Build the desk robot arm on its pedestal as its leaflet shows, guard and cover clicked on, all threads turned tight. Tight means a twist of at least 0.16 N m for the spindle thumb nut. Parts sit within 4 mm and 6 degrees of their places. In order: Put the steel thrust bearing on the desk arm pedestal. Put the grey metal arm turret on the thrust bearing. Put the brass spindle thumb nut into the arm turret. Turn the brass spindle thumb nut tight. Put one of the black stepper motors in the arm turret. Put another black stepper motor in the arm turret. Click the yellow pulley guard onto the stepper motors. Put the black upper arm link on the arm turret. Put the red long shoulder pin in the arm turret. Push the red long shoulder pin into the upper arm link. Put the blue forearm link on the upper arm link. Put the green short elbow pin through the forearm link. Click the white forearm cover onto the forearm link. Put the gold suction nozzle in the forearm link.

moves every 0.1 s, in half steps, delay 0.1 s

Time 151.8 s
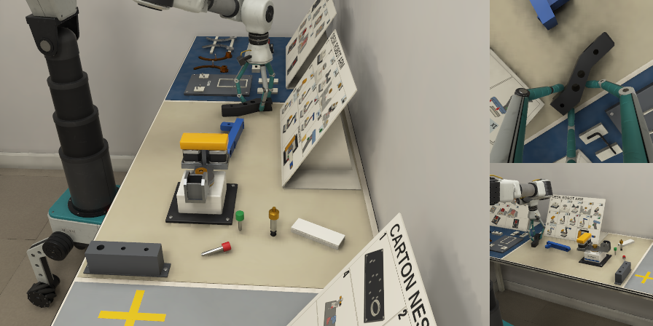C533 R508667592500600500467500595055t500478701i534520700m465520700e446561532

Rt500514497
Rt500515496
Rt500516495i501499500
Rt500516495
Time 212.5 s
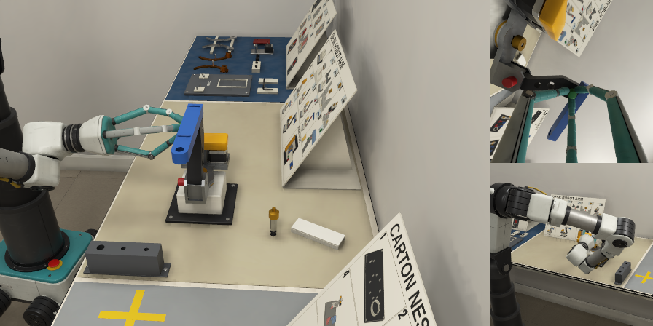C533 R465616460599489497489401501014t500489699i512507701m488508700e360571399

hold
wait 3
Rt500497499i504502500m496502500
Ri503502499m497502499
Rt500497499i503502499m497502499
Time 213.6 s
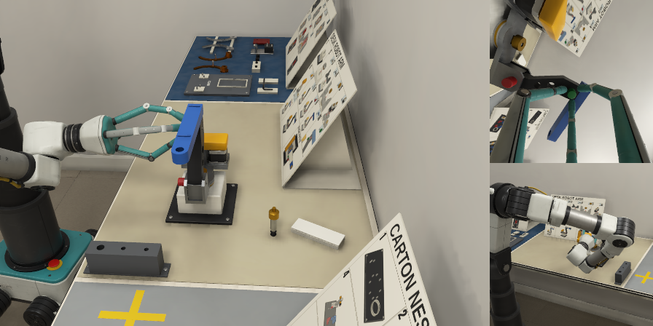C533 R465616460599490497490401501028t500482699i519511701m482511700e360571399

Ri500500499
Rm499500499
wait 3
R476500504
R450502507
R419502512e464504487
R400500519e450512485
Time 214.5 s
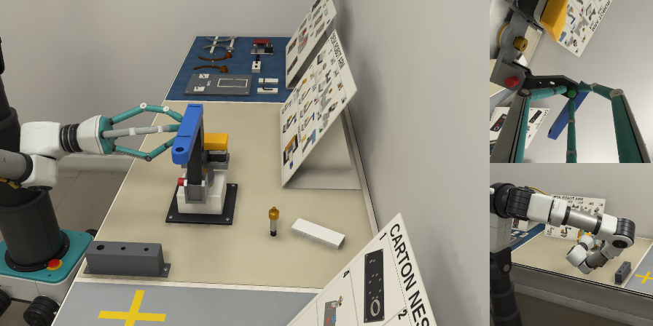C533 R460617461599490497490401501029t500482699i519511700m481511699e356572398

R391498526e440518487
R385498527e439522489
R383496528e446518492
R387498528e456516495
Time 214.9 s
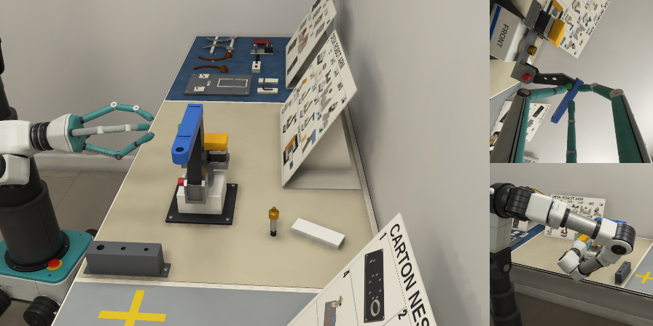C533 R442617465599490497490400501029t500482699i519511700m481511699e347575396

R409498523
R436498518
R466498511e475508497
hold
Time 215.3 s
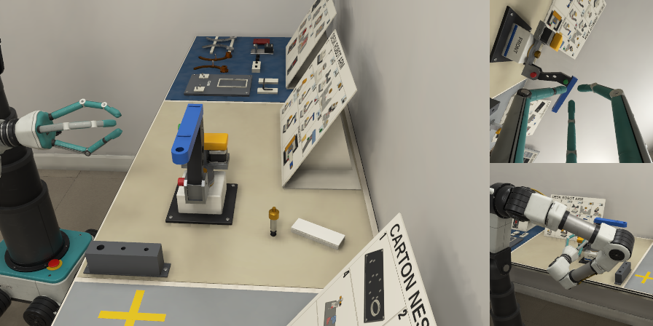C533 R428617468599490497490400501029t500482699i519511700m481511699e343577396

hold
hold
hold
hold
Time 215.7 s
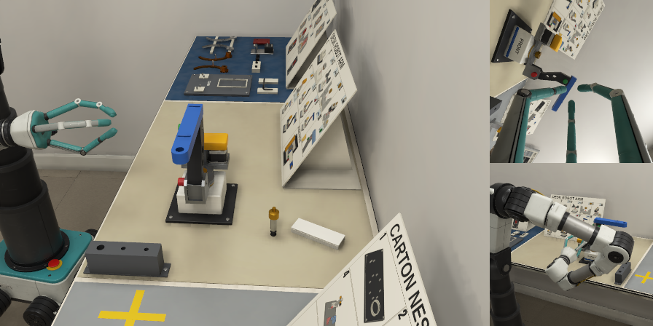C533 R426617468599490497490401501029t500482699i519511700m481511699e341578396

B501499500
B507496500
B520489500
B533482500
B544476500
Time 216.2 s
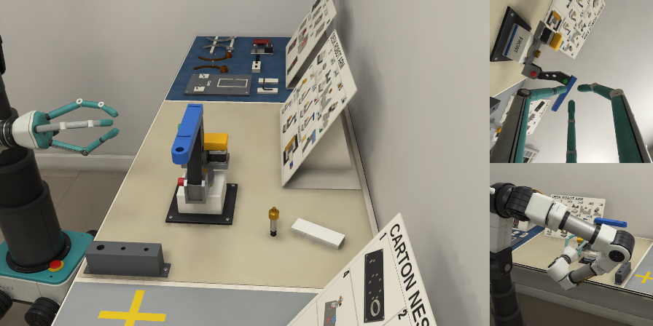C533 R430616465599489497489401501029t500482699i519511700m481511699e347578390

B550473500
B552473501
B549475501
B542479500
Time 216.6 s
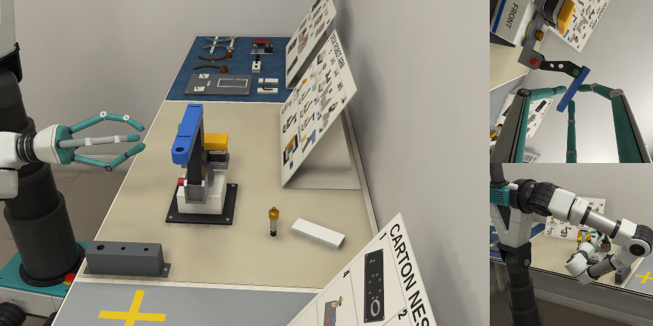C533 R449617448599490497490401500029t500482699i519511700m481511699e365578375

B530485500
B516493500
R495494511
hold
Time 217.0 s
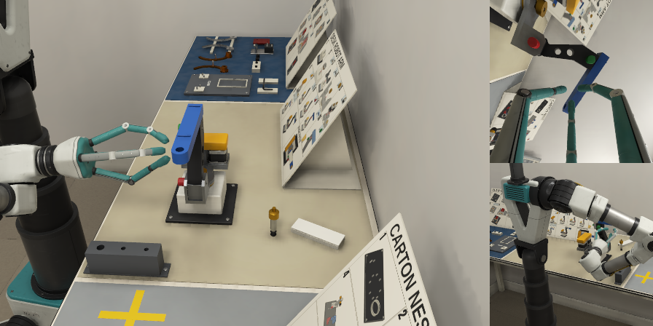C533 R458617440599490497490401500029t500482699i519511700m481511699e373579369

hold
hold
hold
hold
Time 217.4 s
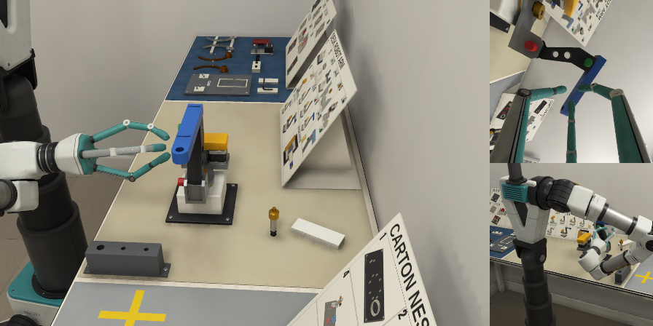C533 R458617442599490497490401501029t500482699i519511700m481511699e373578369

hold
hold
hold
R496498505t500497500i499500500m501499500
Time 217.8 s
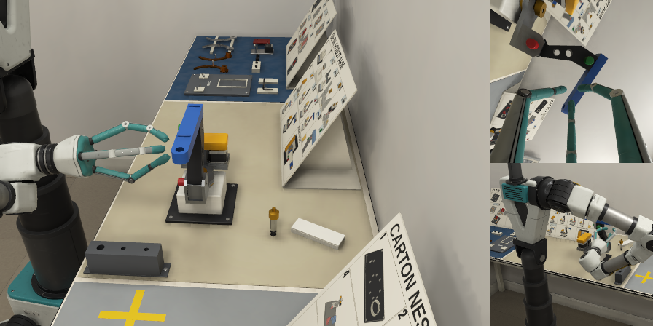C533 R458617441599490497490401501029t500482699i519511700m481511699e373578369

R484504515t500492500i504503500m496502500
R473504525t500487500i509505500m491505500
R467476527t500484500i514508500m487507500
R474438517t500487500i512507500m488506500
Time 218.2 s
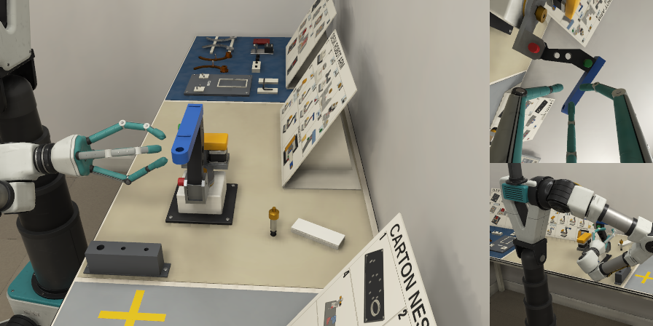C533 R454617444599490497490401501050t500468699i527516700m473516700e373580370

R496404498m493504500e473448472
R520388481e469426463
R541382469e465414461
R556384462e460412463
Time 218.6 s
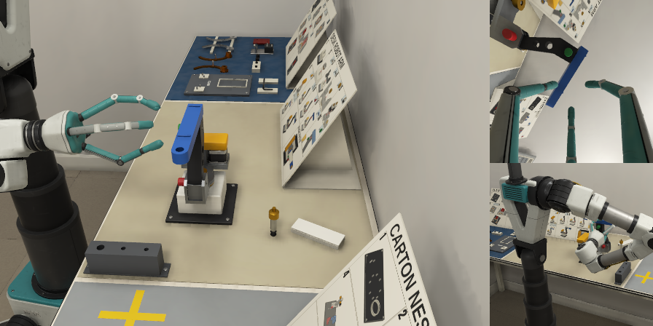C533 R455602443599490497490401501066t500461699i534520700m466519700e370574367

R566390458
R577398459
R589412458
R598422458504500502500
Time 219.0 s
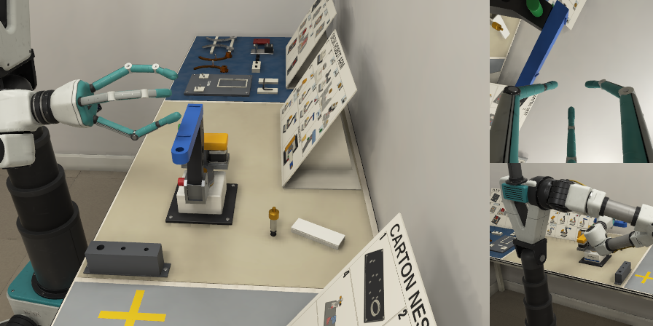C533 R469583434599490497490401501066t500461699i534520700m466520700e364559361

R608438458515500511500
R615452462531500524500e507454490
R618470470549500537500e520458494
R618488476561504544500e538460498
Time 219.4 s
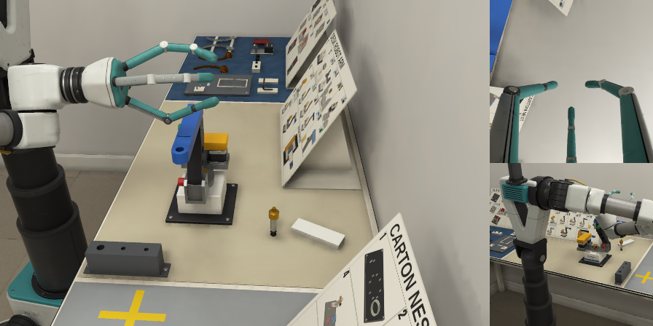C533 R489575427600501496500401486066t500461699i534520700m466520700e366552360

R611508484567508550500
R604522490568514552500
R597538497567518554500
R592550502567524554500
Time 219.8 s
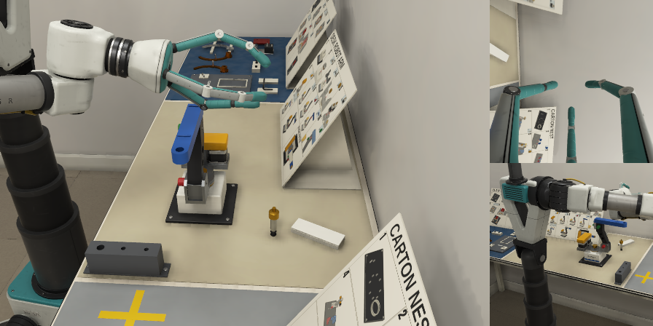C533 R505579424596527497522414453066t500461699i534520700m466520700e374548361

R587562508566530553500e594476527
R582570508561534553500e604476538
R578578513557540553500e606478543
R575584515554544554500e607484551
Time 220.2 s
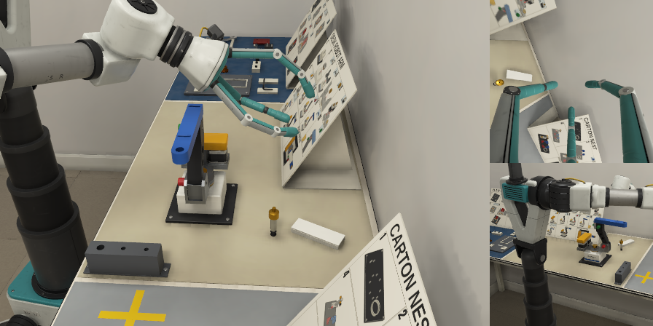C533 R521594424581559497532452418066t500461699i534520700m466520700e394544367

R568596519551548555500e609494560
R566600520548552554500e612506573
R560606524541554553500e611514584
R553612527538556551500e610522594
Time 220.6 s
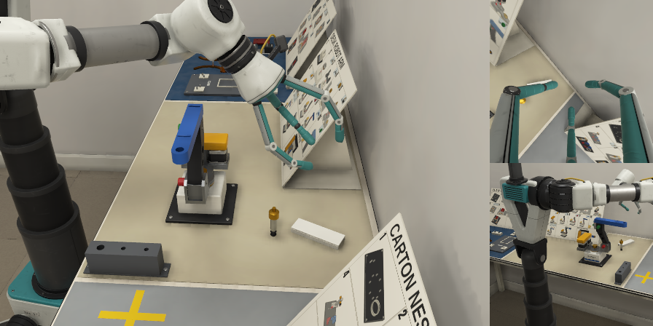C533 R530610426561580498519483403066t500461699i534520700m466520700e409543375

R546618529531558550500e607530606
R540618528527558550500
R530620530522558548500
R520620532516558545500
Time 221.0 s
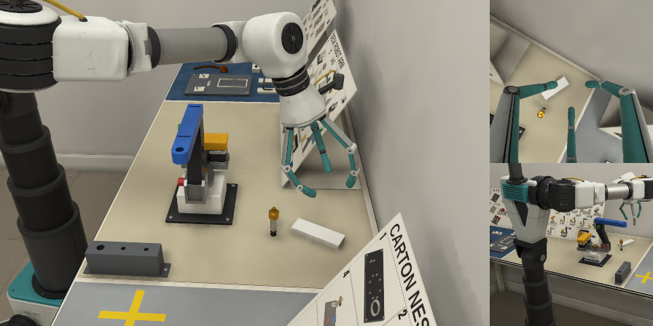C533 R537631431533594499487503401066t500461699i534520700m466520700e427547392

R508612530512554541500
R496602527507548537500
R483586523503540530500
R475570519501532525500
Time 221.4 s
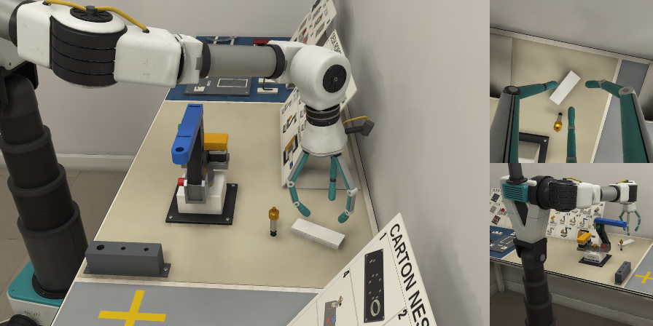C533 R537651436509600500457504410066t500461699i534520700m466520700e441557416

R479552512499520515500
R487538505
hold
R495508502
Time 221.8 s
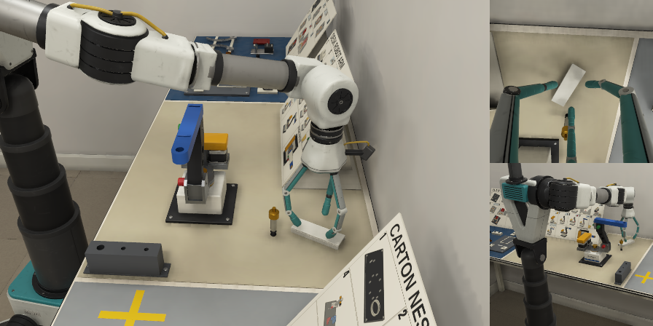C533 R534660437499600500447500415066t500461699i534520700m466520700e445563432

hold
hold
hold
hold
hold
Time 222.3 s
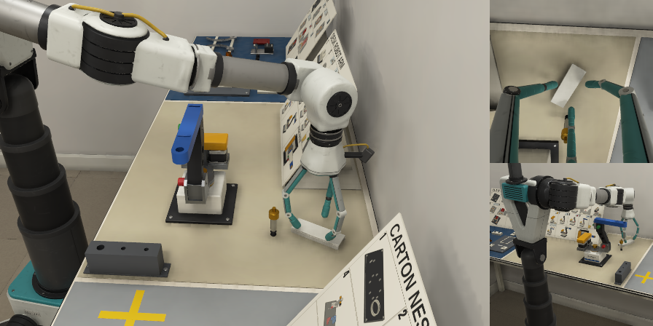C533 R534661437500600500447500415066t500461699i534520700m466520700e445564434

hold
hold
R493494501
hold
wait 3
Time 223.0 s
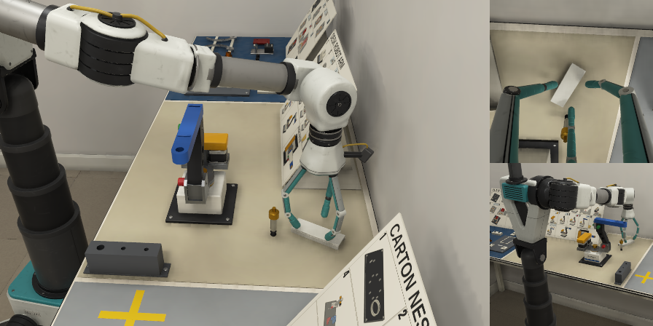C533 R534661437500600500447500415066t500461699i534520700m466520700e444564432

R496510505
R497522507
R497534507
R497534507
